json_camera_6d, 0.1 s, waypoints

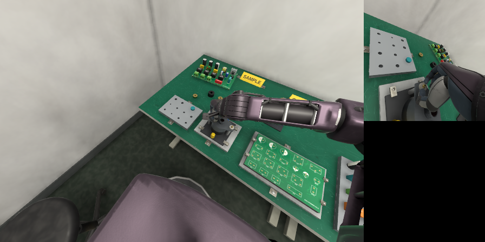R 131 -21 521, 0 54 84, -4 -84 54, 6, tips 14 25 90, 15 51 91, 5 36 58, -8 34 51, -18 33 46. Base. Camera 1252, 0 -54 -84
{"arm": {"position": [0.131, -0.021, 0.521], "rotation": [-0.999, 0.035, -0.022, -0.041, -0.839, 0.543], "gripper": 0.006, "thumb": [0.014, 0.025, 0.090], "index": [0.015, 0.051, 0.091], "middle": [0.005, 0.036, 0.058], "ring": [-0.008, 0.034, 0.051], "little": [-0.018, 0.033, 0.046]}, "base": [0.000, 0.000, 0.000]}

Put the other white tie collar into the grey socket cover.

{"arm": {"position": [0.131, -0.020, 0.523], "rotation": [-0.998, 0.050, -0.029, -0.057, -0.840, 0.540], "gripper": 0.004, "thumb": [0.014, 0.026, 0.089], "index": [0.015, 0.048, 0.090], "middle": [0.005, 0.036, 0.058], "ring": [-0.008, 0.035, 0.051], "little": [-0.018, 0.033, 0.046]}, "base": [0.000, 0.000, 0.001]}
